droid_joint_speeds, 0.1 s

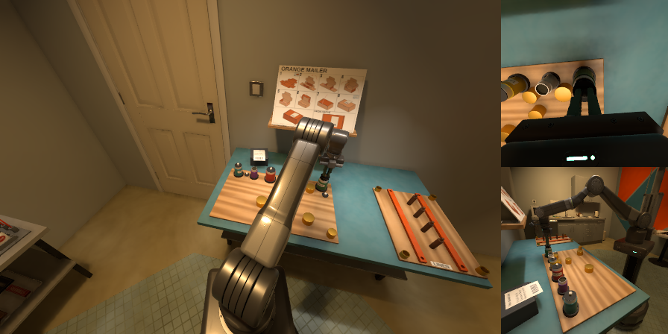R joints 33 71 37 0 72 -17, 628 -446 874, 0 0 -100, -28 -96 0, 10. Torso joints 489. Base. Camera -82 -6 1540, 76 -3 -65, -4 -100 0

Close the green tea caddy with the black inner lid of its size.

[-0.02, 0.01, -0.01, 0.00, 0.00, 0.02, 1.00, 0.000, 0.000, 0.000, 0.00]
